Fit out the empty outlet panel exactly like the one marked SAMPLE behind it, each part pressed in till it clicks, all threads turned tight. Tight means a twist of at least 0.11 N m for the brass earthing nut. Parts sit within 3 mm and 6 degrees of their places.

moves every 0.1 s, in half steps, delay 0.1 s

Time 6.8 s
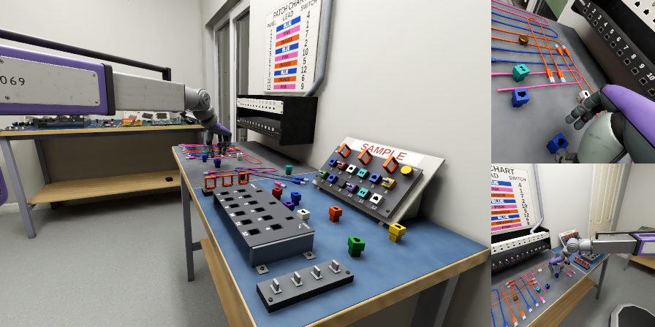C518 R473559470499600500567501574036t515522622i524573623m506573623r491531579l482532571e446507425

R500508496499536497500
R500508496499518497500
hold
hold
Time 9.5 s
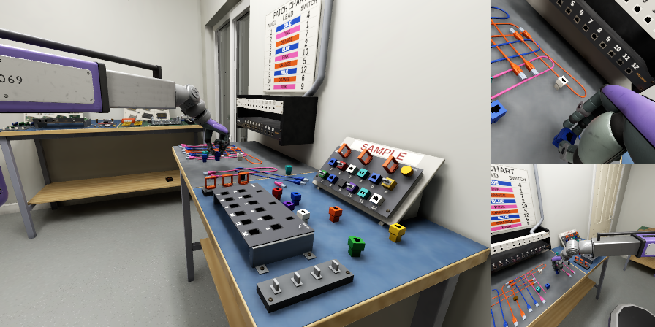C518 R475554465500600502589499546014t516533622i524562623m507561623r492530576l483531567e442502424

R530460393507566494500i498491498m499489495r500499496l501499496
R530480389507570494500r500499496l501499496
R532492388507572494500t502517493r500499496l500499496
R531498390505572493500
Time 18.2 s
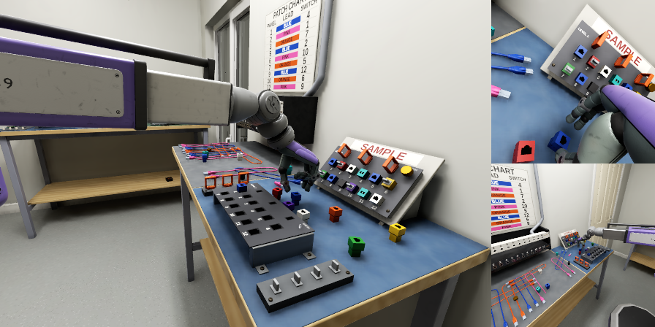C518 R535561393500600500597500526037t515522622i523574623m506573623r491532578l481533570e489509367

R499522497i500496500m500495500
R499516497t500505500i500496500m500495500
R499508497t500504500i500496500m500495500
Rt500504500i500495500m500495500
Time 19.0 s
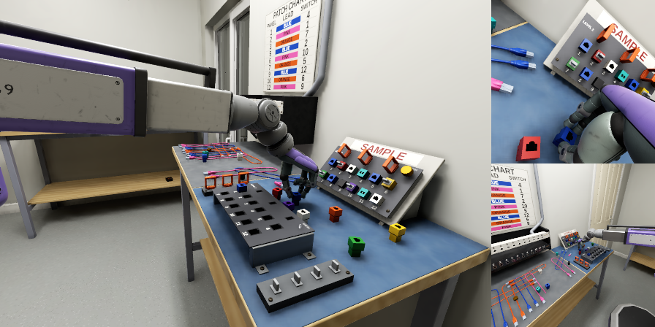C518 R535565393500600500597500526017t515531623i523563623m506562624r491532578l481533570e489512367

R499478497t501509497i500497500m500495498r500499498l501499499
R500460496501498498500t502517494i499495499m500492497r500499496l501499497
R492450488499486497500t502520492i499492498m500490496l502499496
R484454476498468495500t502519493i499491498r500499496l502500496
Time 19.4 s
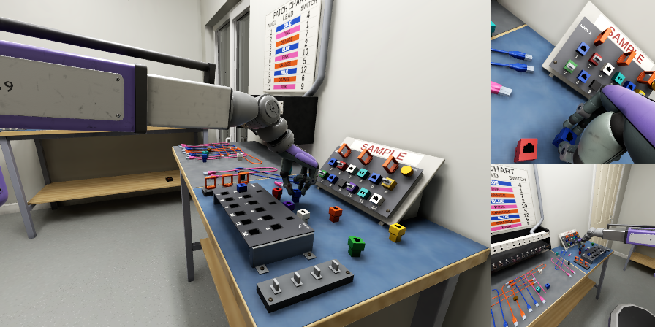C518 R535560392500600500596500527014t515532622i523562623m506562623r491531576l482532568e488507366

R474456462497448492500m499489496r500499496l502500496
R471458449497434490500r500499496l501499496
R467468443499428491500r500499496l501499496
R463478442500426489500r500499496l501499496
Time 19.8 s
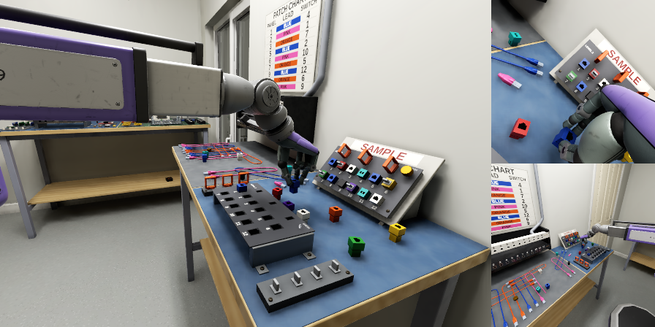C518 R530553385506600499581496559014t516533622i524562623m506561623r492530572l483531563e485502351

R463488442502424490500
R464494440502424490500r500499496l500500497
R466498441504424491500
R466498441506424491500r500500496
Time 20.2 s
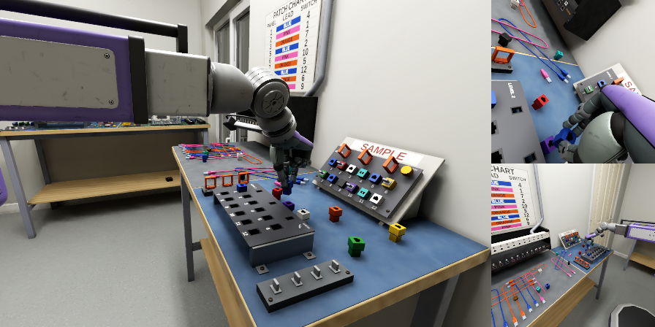C518 R523551374513599504541491591014t516532622i524562623m506561623r492529568l484530559e486502334

R465500438507424494500
R465502436507424494500r500500497l500501499
R465504436509428495500
R466508441508436497500
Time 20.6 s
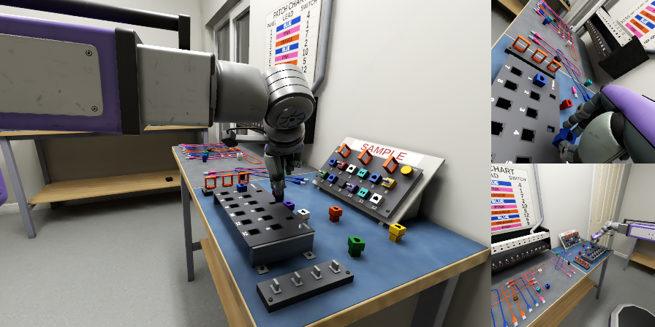C518 R516551363514598515492486599014t516532622i524562623m506561623r492529566l483531557e492503321

R472510452504452500500r500500497
R481512467502466501500
R490508481502482501500
hold
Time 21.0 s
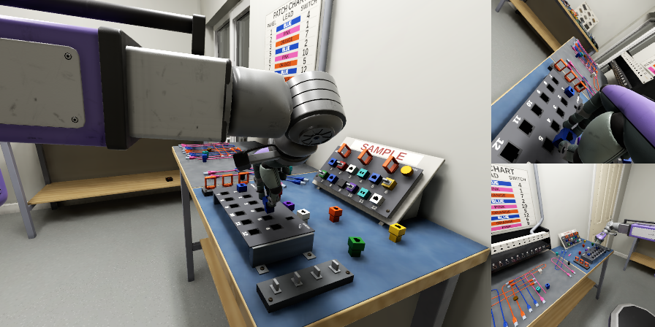C518 R512552356511597522463483591014t516532622i524562623m506561623r492528564l483531556e496506315

R499500497499498502500
hold
hold
R499502497503496499500
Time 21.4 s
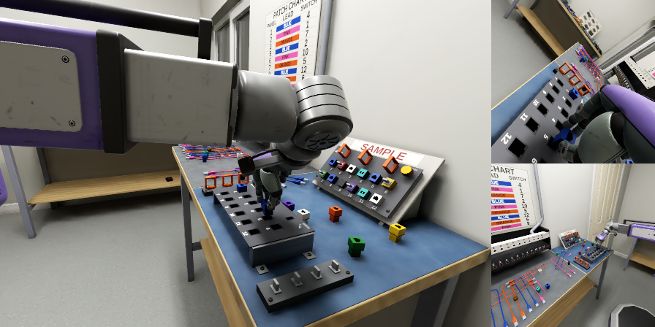C518 R511553355510597523461483591014t516532622i524562623m506561623r492528564l483531556e496506315

R498506499503492499500
R500510500503492499500
R500508500
R495504496
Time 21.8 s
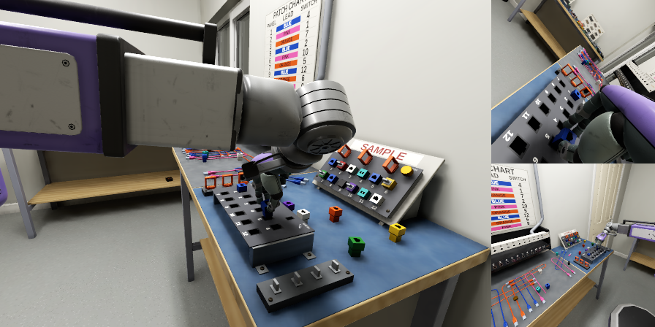C518 R511554356509597524457482589014t516532622i524562623m506561623r492528564l483531556e498508315

R491500494
R494500493
R501500492498500499500
R503502497488500504500
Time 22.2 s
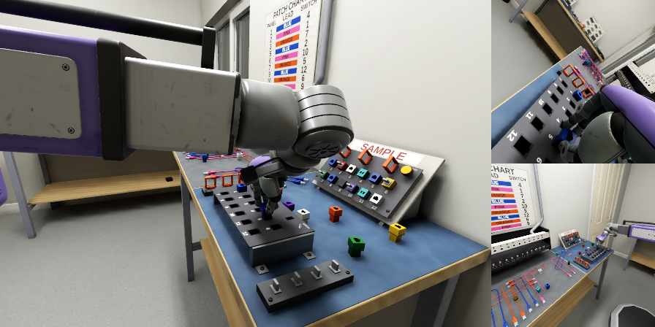C518 R511555355509597524457482589014t515532622i524562623m506561623r492528564l483531556e497508315

R506504507477500510500
R507506516466500514500
R507506516466500514500
R504504510477500508500
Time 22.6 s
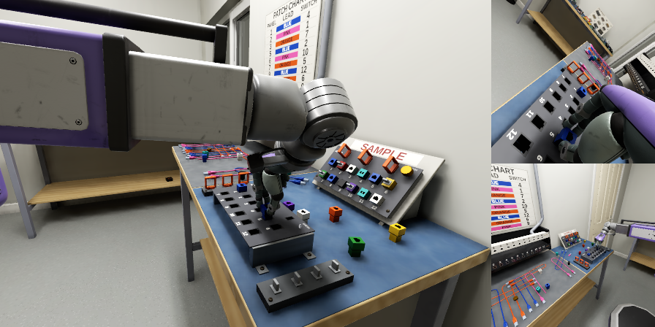C518 R512556356503600508458493591014t515532622i524562623m506561623r492528564l483531556e502505324

hold
hold
hold
R499506497t501510497i499496499m500495498r500500499
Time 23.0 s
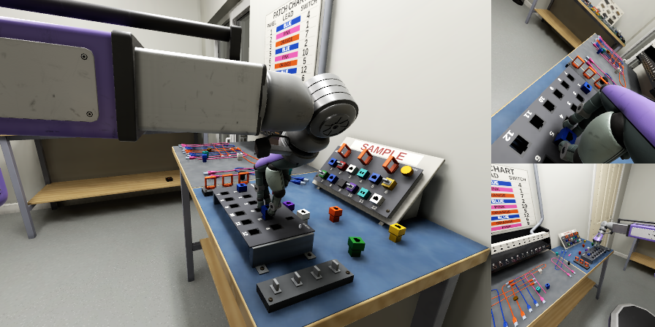C518 R512557357500600502458499591014t515532622i524562623m506561623r492528564l483531556e503505326

R499512497t501500500i501500500m500501500r500500501
R498510499t500499500i500501500r499500500
Rm500501500r500500499
Rt500499500i499501500r500500499
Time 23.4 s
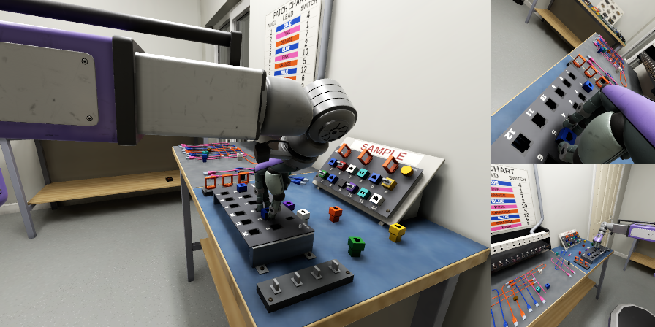C518 R512558357500600502458499591017t516530622i524563623m506562624r492528564l483531556e503506326

R501498498m500501500r501500500
R501484498497504501500t500496499i500505500m500505499r500500501l500500501
R499472497496508500500m500505499r500500505l500499505
R498474499497508501500t500497500r499502509l500500509
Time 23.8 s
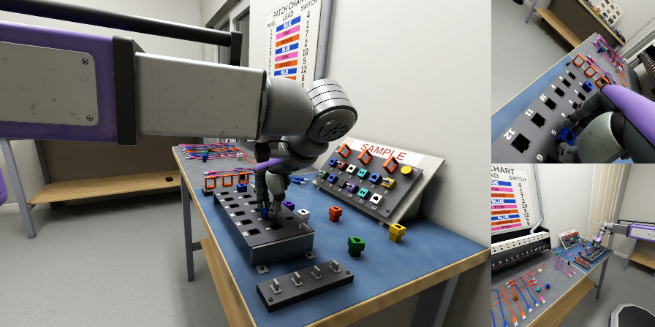C518 R512557357500600501460499591022t516528622i524566623m506565623r493528565l483531557e502504326

Rt500499500i500501500r499501506l500501510
Rm501501500r499501504
Rt500501500r500501503l499501504
Rr500501503
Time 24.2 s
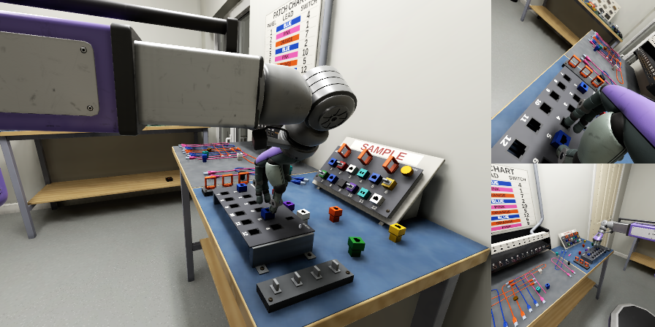C518 R512555357500600500462500593026t515527622i524568623m506568623r492530574l482532566e502503326

R499500497t500503500i500497500m500497500r500501504l500501504
Rt500504500i500496500m500496500
R500502496t499504500i500495500m500496500
Rt499504500i500495499m500496500
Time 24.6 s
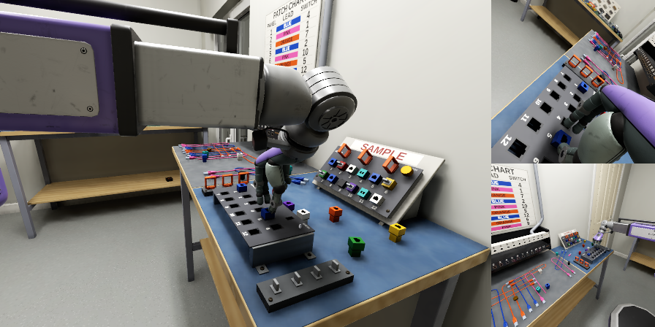C518 R512555357500600500462500593019t515530622i524564623m507565623r492531578l482532570e502503326

Rt500504500i500495499m500495500
R498500499t500504500
Rt500504500i500499500m500495500
Rt500503500m500495500
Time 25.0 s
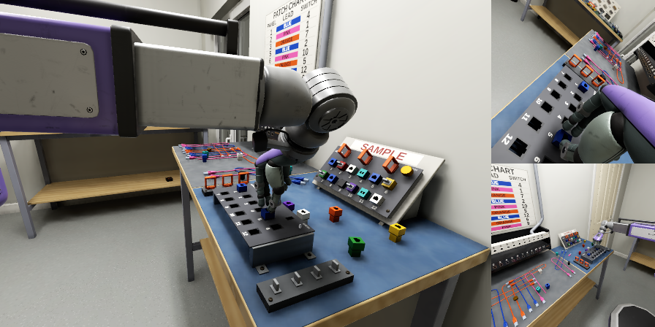C518 R512555357500600500462500593010t515535622i524560622m507560623r492531579l482532570e502504326

R499500497t500503500m500495500
Rt500504500i500499500m500495500
R499504497t500504500m500495500
R499512497t500504500
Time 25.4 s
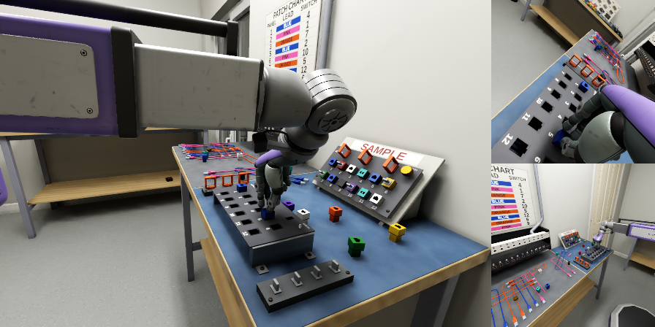C518 R512556357500600500462500593002t515539622i524559622m507553623r492531579l482532570e502504326

R499518497t500499500i500497499
R499524497i500495499
R501526498i500497499
Ri500502501
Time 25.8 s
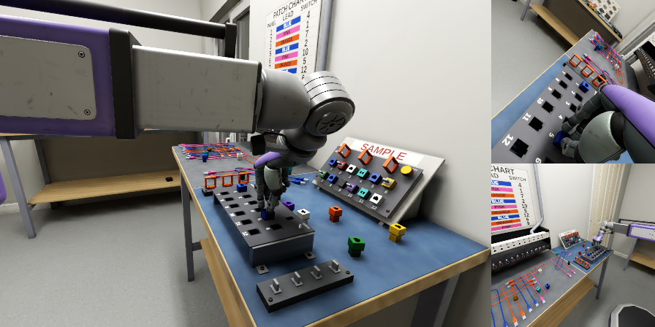C518 R512556357500600501462499592001t514537622i524555621m506550621r492531579l482532570e502505326

Ri500501500
R503500499500500500500t501500500i500496499
Rt501504499i500497499m500502501r500500499
R503502499t501505498m500501500r500499497l501499498
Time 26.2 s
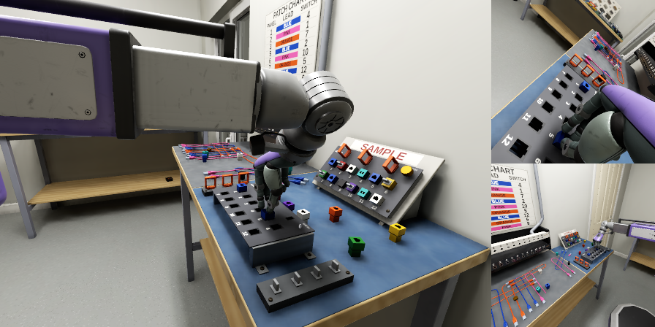C518 R512556357501600501462500592000t515537622i524554621m506550622r492531578l482532570e501504326

Ri499500500m500499500r500499496l501499496
Rm500499500r500499496
R500500500t500504499m500500501r500499497
R501492498t500497500i501507501m500508501r499500500l500500501
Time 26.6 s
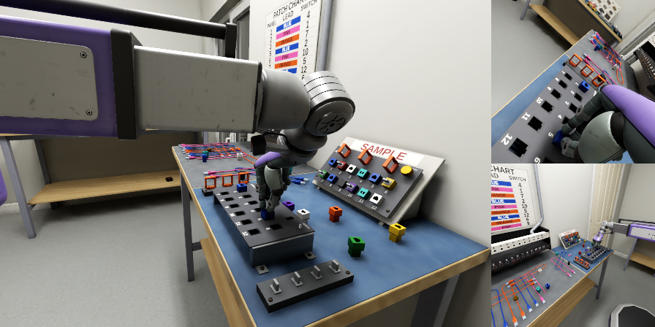C518 R512556357501600501462499593000t515538621i523554621m506550622r492530575l482531566e502504326

R510484496500502500500t500488501i501515502m501514501r500501502l500501502
R533474487500508500500t500484501i501518502m500518500r500501503l500500504
R562474475499516502500i500514501m500516500l500501503
R590480465499524502500t500493500i500507500r500501501
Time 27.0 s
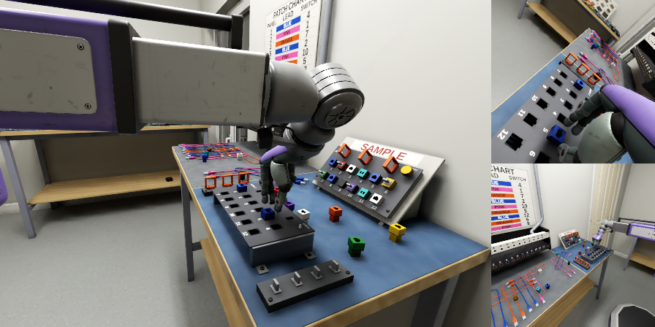C518 R518552355500600500467500594030t515525622i524571623m507568623r492531578l482532569e506501324

R607492459500530500500l500501502
R615502456500534500500
R610514458500534500500
R597534462498530499500
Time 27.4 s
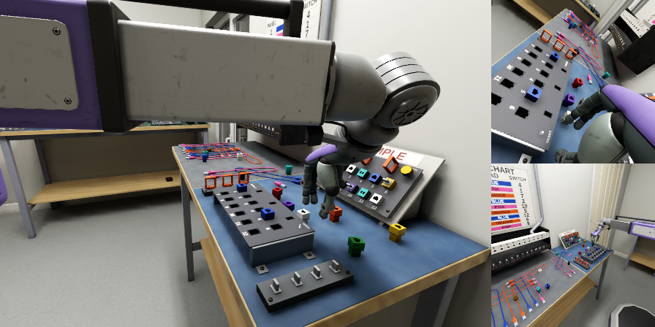C518 R539553347499600500487499599036t515522622i524574623m507573623r492532578l482532570e522501316

R579546469499526497500
R553544480499518497500
R529534488501512498500
R511518494
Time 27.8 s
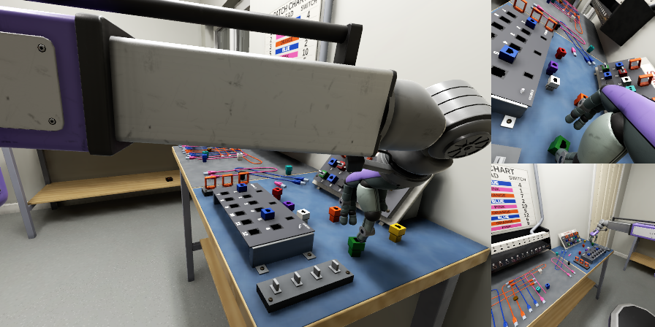C518 R551561343499600500500500600037t515522622i524574623m507573623r492532578l482532571e531508312

hold
hold
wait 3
R497498501
hold
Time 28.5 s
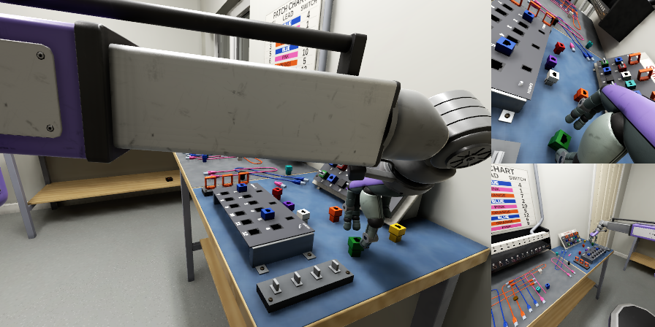C518 R552562343499600500501500600037t515522622i524574623m507573623r492532578l482532571e531509312

hold
hold
R497504497498498499500t500504500i500493500m500497500
R496512494499496497500t500506500i500491500m500495500
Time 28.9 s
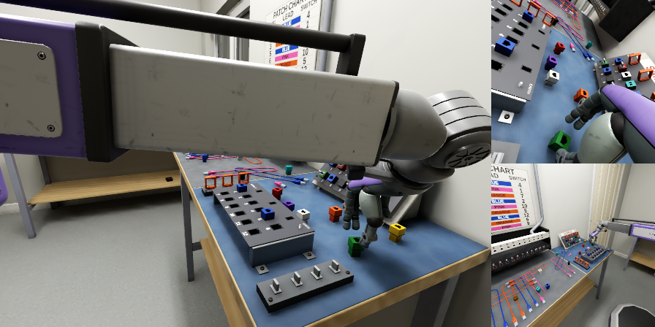C518 R552562343500600500501500600035t515522622i524572624m507573623r492532578l482532571e530509312

R497518497t500506500i500490499
R499516497t500505500i500491499m500495500
R498510499t500505500m500495500
Rt500504500m500495500
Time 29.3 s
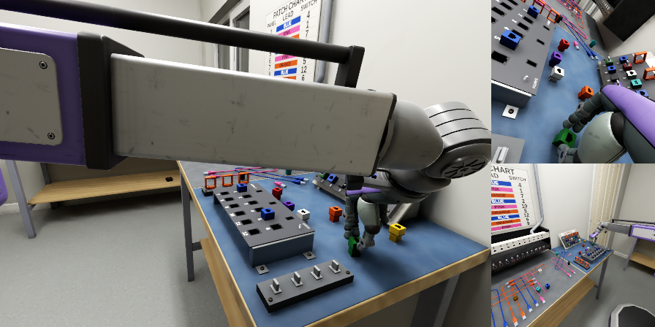C518 R551565343500600500499500600019t515529622i524561623m507566623r492532578l482532571e530512312

Rt500502500i499501500m500495500
Rt500499500m500495500
Rm500495500
R499494497t501508498i500496499m499498499r500499499l500500499
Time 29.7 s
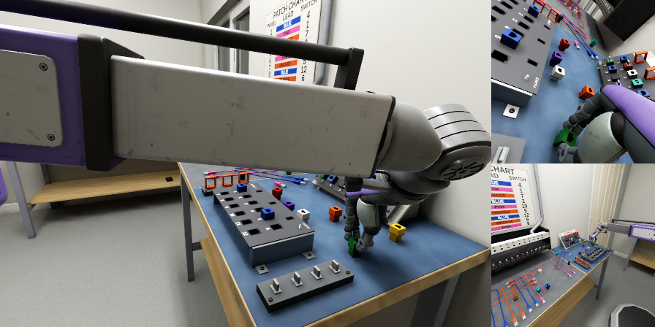C518 R551565343500600500499500600018t515529623i523562623m507561623r492532578l482532571e530512312

R499478497t502517494i499492498m499496497r500499496l501499497
R496458500t502522492i499490497m499494496l502499496
R480442511503496499500t502519493m500492496r500499496l502499496
R457440526503492497500t502517494r500499496l502500496
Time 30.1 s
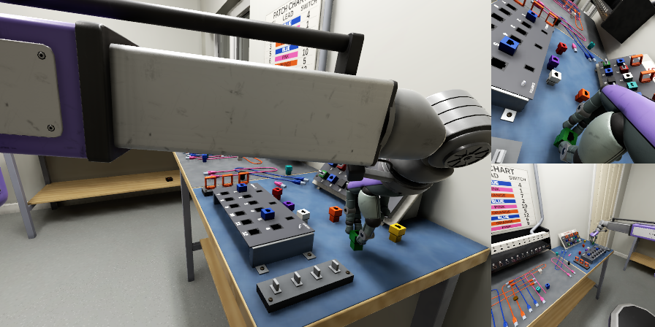C518 R550559343501600500499500600014t515532622i524560622m506562622r492531575l483531566e529507312

R424446545507486494500r500499496l501499496
R398460560507484492500r500499496l501499496
R383476571509480493500r500499496l501499496
R380490572511480494500r500499496l501500497
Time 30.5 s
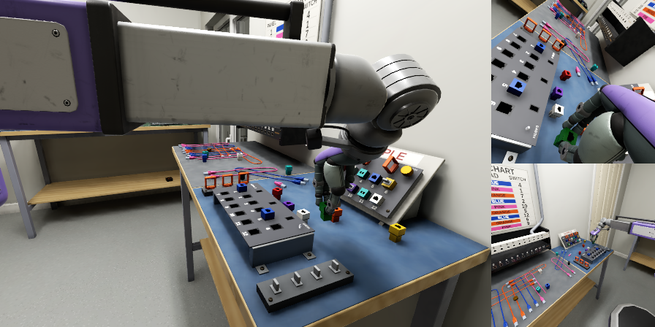C518 R533551354505600505488496599014t515532622i524560622m507562622r492529571l484530561e513501320

R380498572513478494500r500499496l500500497
R378500572513478494500r500499496
R379500574513478494500
R379500574513478494500r500500496l500501499
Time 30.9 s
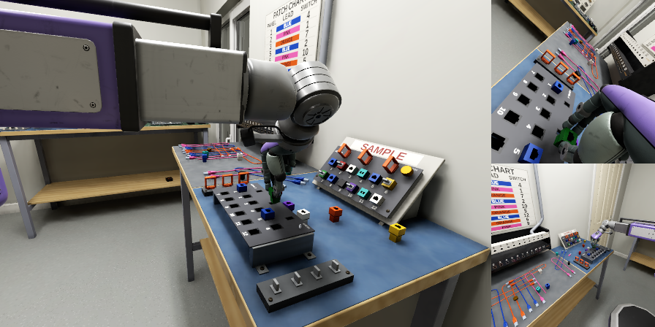C518 R510551369509599513474489596014t515532622i524560622m507562622r492528567l483530558e493502329

R385502570512480496500
R395504563510482496500
R420510550508488497500
R446514532506492500500
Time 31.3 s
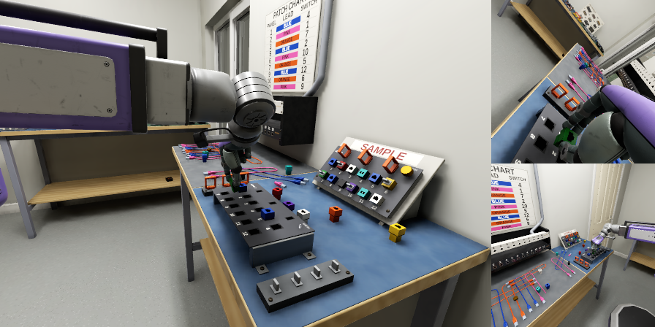C518 R490552382511597520462485591014t515532622i524560622m507562622r492528565l483531557e476504337

R474510516504496501500
hold
hold
hold
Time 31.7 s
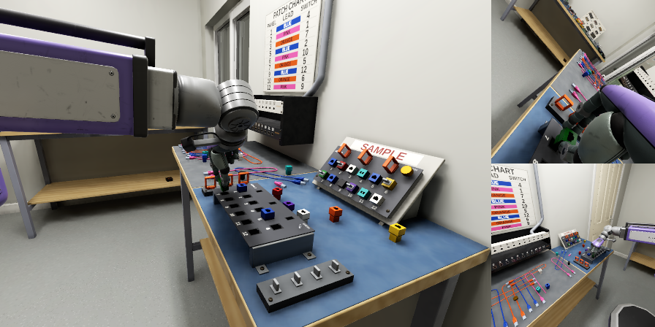C518 R487553384510597522461483591014t515532622i524560622m507562622r492528565l483531557e474506338

R499500497
hold
R500500496
R501500496
hold
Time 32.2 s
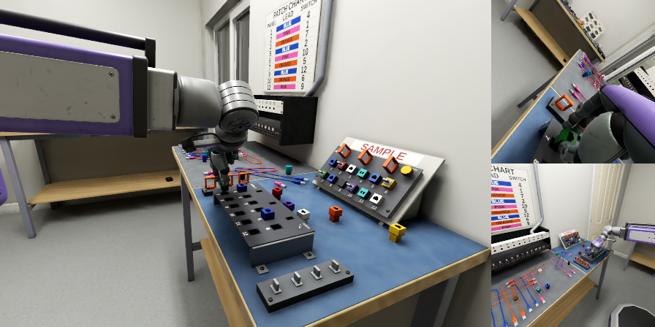C518 R487553384510597522461483591014t515532622i524560622m507562622r492528565l483531557e474506338

hold
hold
R500500500502506505500
R500502500504512510500
R500504500
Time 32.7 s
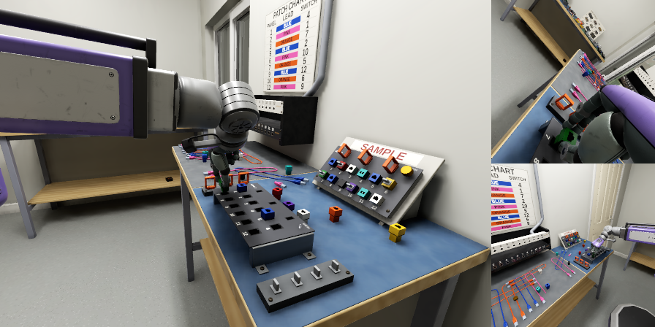C518 R487554384508597523463482591014t515532622i524560622m507562622r492528565l483531557e474507338

R499506497i498490497r500500498l501500500
R495504496
R494502493
R495500491
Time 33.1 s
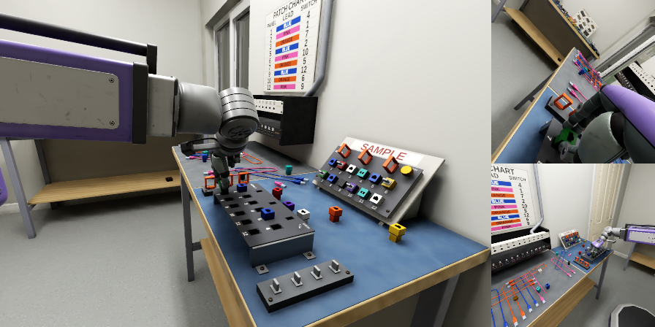C518 R486555384506597523467480592014t515532622i524560622m507562622r492528564l483531556e474508337

R499500491497500501500
R503502497487500506500
R506504507475500509500
R507506514469500513500
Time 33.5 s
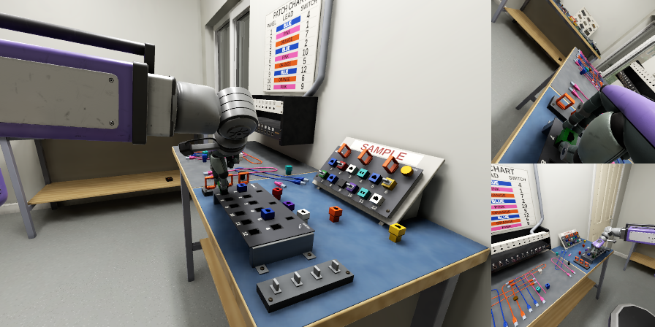C518 R486555383504598519467484593014t515532622i524560622m507561622r492528564l483531556e475507340

R508508516469500513500
R506508511478500511500
R502502505490500504500
hold
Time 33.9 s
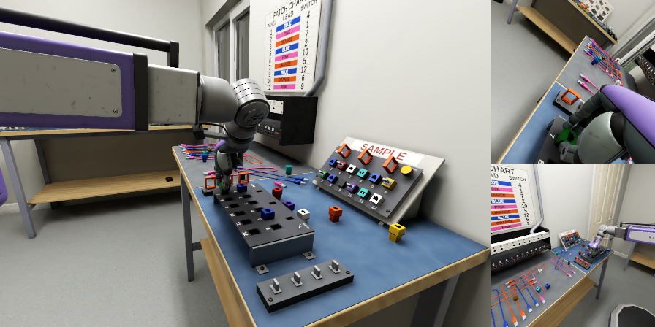C518 R488557386497600501468498595014t515532622i524560622m507562622r492528564l483531556e480505348

hold
hold
hold
hold
Rt503518494i498489497m499493498
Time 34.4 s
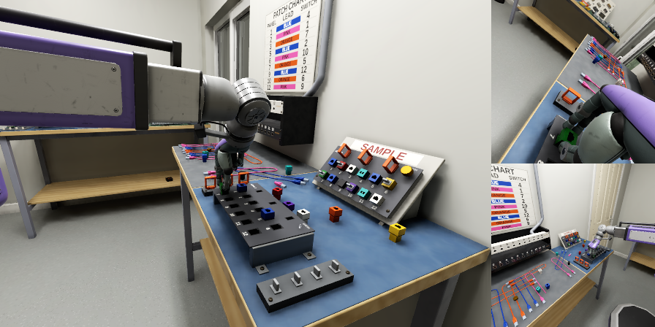C518 R487557386497600501468498595014t515532622i524560622m507562622r492528564l483531556e480505348

hold
hold
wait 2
R499504497t501509497i499494498m500496498r500500499
R499510497t500501500i500501500m501500500r500501500
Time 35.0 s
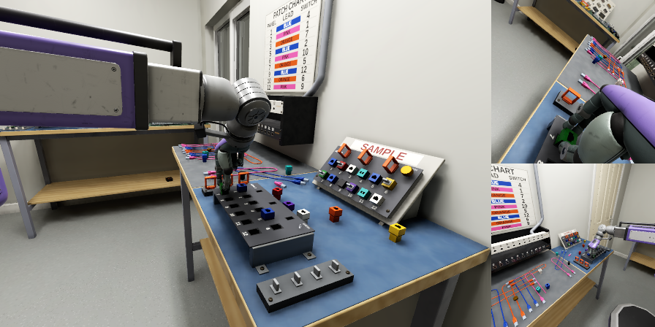C518 R487557386497600501468498595014t515532622i523560622m506562623r492528564l483531556e480505348

R499510497t500499500m500501500r499500500
Rr500500499
Rt500499500i500501500m499501500r500500499
R501496498m500501500
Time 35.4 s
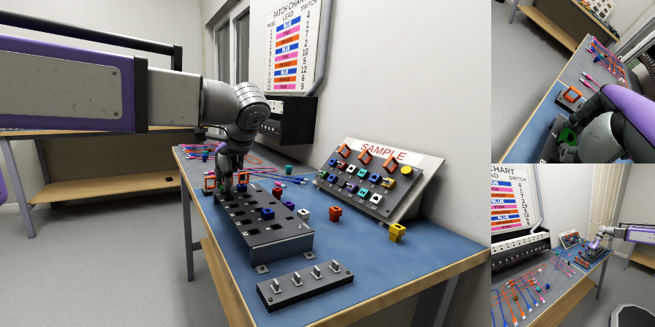C518 R487558386497600501468498595018t515530622i524562623m506563623r493529564l483531556e480506348

R500484500499494497500t500496499i500504500m500504500
R500472500499488493500
R498474499t500498500i500504500r500500503l500499504
Rr499501506l499500505
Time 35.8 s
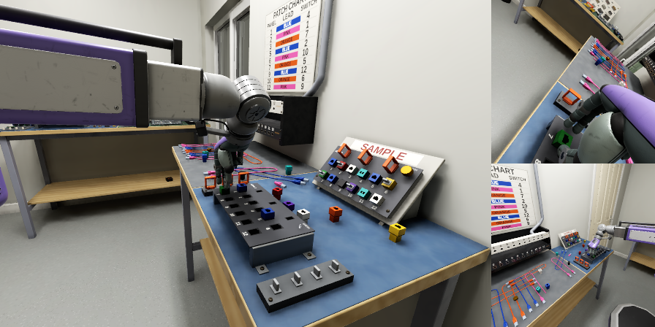C518 R488554386500600500463500593025t514526622i524566623m506567623r493529565l483531557e480503349

R499498497500498500500m500501500l499501510
Rr499502509l500501508
Rl500501503
Rt501504500i500499501m500496500r499502506l500501506
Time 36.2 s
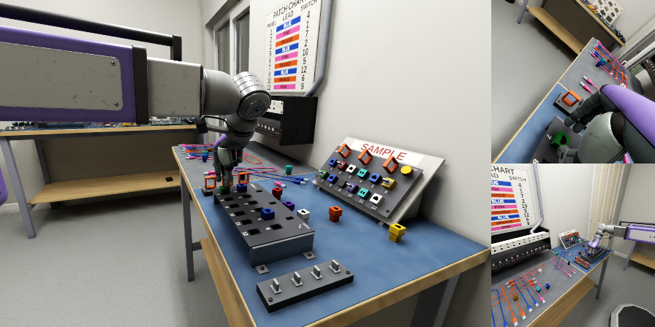C518 R488554386500600500462500593026t514527622i524567623m506568623r492530575l482531566e480503349

R501500496t501506500i500498501m500495500l500501505
Ri500496500m500495500
R501502496t500505500i500493499m500495500
Rt500505500i500493499m500495500
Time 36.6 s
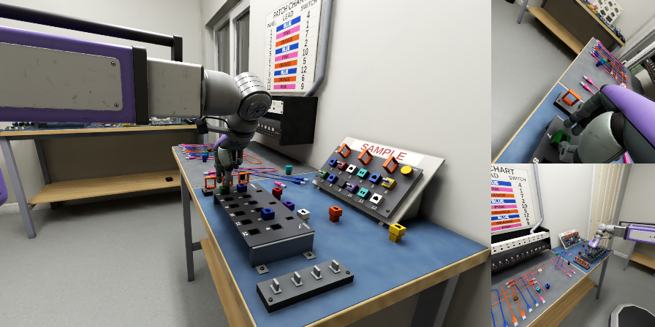C518 R488555386500600500462500593015t515533622i524563623m506562623r491532579l482532570e480503349

R499502497m500495500
Rt500504500i500496499m500495500
R499500497t500504500i500496499m500495500
R499504497t500505500i500496499m500495500
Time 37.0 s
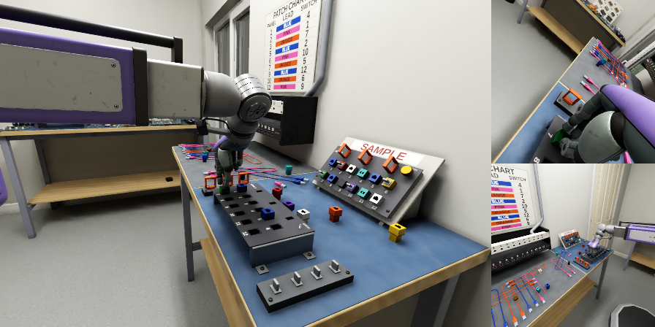C518 R488555386500600500462500593004t515538622i524557622m506556623r491532579l482532570e480503349

R499512497t500505500m500495500
R499516497t500501500i500497499m500497500
R499522497t501509496i499498499m500496498r500499499
R501524496t501510496r501499497l500500499
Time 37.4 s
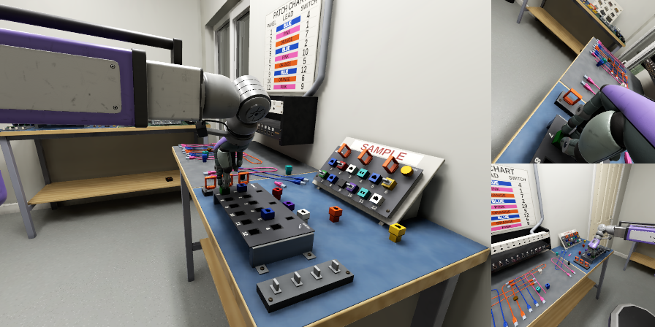C518 R488556386500600501462499593000t515537623i523553620m506552622r491532579l482532570e480504349

Rt501512495i499499500r501499496l501500498
Rt502512496i500499500m500498499r500499496l501500497
Rt502512495i500498499m500497499r500499496
hold
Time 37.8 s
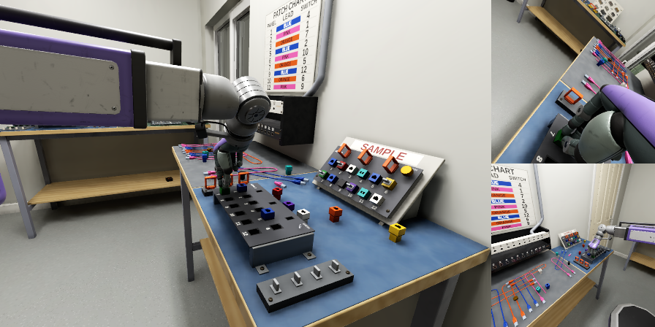C518 R488556385501600500462500593000t515540621i523552620m506550621r491531575l482532567e480505348

R500516500t502513495r500499497l501500499
R500500500t501506498i500504502m500503501r500500499l501500500
R500480504499502502500t500492500i501514503m501515502r500500502l500500502
R505460526501510503500t500483501i501520503m501518502r500501503
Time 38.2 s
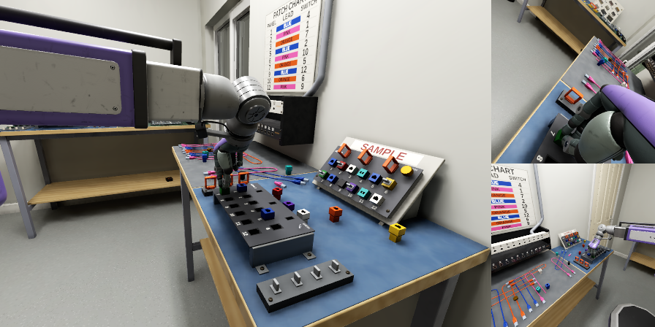C518 R488556386500600500462500593000t515541621i523556621m507554622r492530574l483531566e480504349

R510450551502520501500t500481501i501516501m500519501r500501503
R516460584500534500500i500510500l500501502
R521474608500544500500l500501503
R522486621502552501500
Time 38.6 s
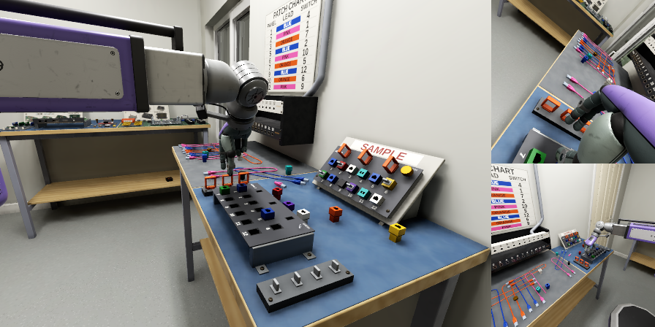C518 R491548400500600499481501598035t515522622i524573623m507572623r492531578l482532569e479498359

R523494624503554499500
R522506621503554499500
R522518617503552499500
R518540604503550499500
